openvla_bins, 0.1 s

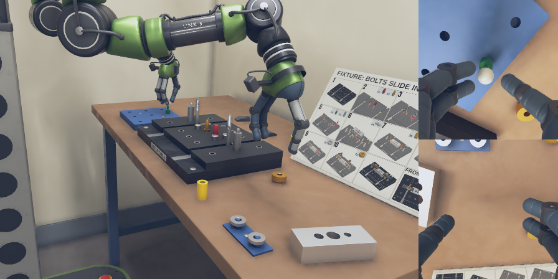R 134 -2 750, -5 94 33, -56 -30 77, 73, tips 0 -46 146, 12 44 147, -12 45 147. L -154 -151 1422, -5 94 33, 54 -26 80, 27, tips 0 22 145, 12 -21 146, -12 -21 146. Base. Camera 413, 5 -94 -33

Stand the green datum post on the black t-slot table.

128 128 128 128 128 128 149 128 128 128 128 128 128 128 128 128 127 133 130 128 128 128 45 128 129 129 128 128 128 128 127 129 128 128 128
